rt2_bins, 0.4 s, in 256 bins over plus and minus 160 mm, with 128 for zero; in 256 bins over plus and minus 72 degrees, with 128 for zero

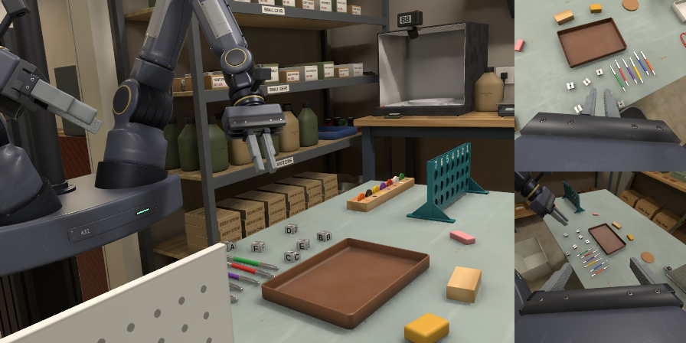R 361 -173 269, 60 57 -57, 76 -62 18, 110. L 440 134 148, 46 -36 -81, -59 -81 3, 14. Camera 901 -569 306, -55 81 -20, 83 55 -7

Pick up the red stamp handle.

0 128 128 128 128 128 128 0 129 81 100 133 135 150 222
